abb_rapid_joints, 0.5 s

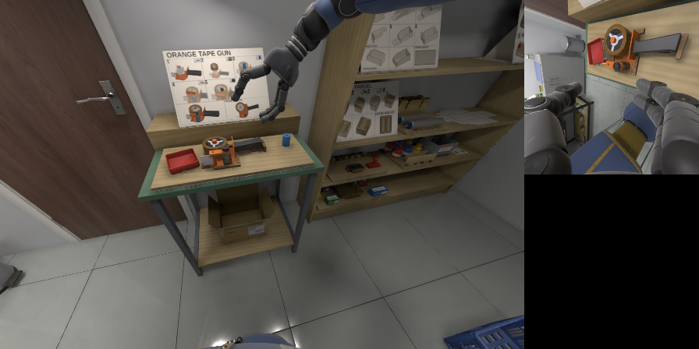R joints 135 34 -119 107 -27 44 -96, 700 51 248, -10 63 -77, 26 -73 -63, 90, tips 0 -62 177, 15 50 178, -15 50 178. Torso joints 447. Base. Camera 140 -1 451, 75 3 -66, 4 -100 0
MoveAbsJ [134.8,33.6,-119.5,107.2,-27.2,44.4,-96.3], vmax, fine, tool0;
g_MoveTo 90.0;
Set_thumb [0.0,-62.1,177.0];
Set_index [15.2,50.4,178.2];
Set_middle [-15.2,50.4,178.2];
Set_torso [446.9];
Set_base [0.0,0.0,0.0];

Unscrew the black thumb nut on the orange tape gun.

MoveAbsJ [133.7,28.7,-115.7,105.7,-37.4,42.6,-66.8], vmax, fine, tool0;
g_MoveTo 55.9;
Set_thumb [0.0,-42.0,167.8];
Set_index [15.2,34.4,161.4];
Set_middle [-15.2,34.4,161.4];
Set_base [-0.2,0.0,0.0];
